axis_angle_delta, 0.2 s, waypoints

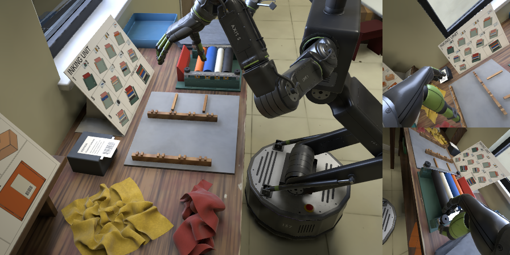R 366 -102 92, 1 0 -100, 52 85 0, 31, tips 15 24 124, 24 69 125, 7 70 125, -10 41 65, -22 39 59. L 400 447 329, 1 0 -100, -97 -25 -1, 96, tips 15 12 123, 21 -106 124, 4 -106 125, -13 -107 122, -28 -104 102. Base. Camera 54 1219 829, 29 -68 -67, -93 -36 -5

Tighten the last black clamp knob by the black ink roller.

right position: 0.0 0.0 0.0; rotation: 0.01 -0.01 1.00 17.0; gripper: 3.2; thumb: 0.0 -0.1 0.0; index: 0.0 0.0 0.0; middle: 0.0 0.0 0.0; ring: 0.0 0.0 0.1; little: 0.0 0.0 -0.1
left position: 0.1 0.0 0.0
base: 0.0 0.0 0.0
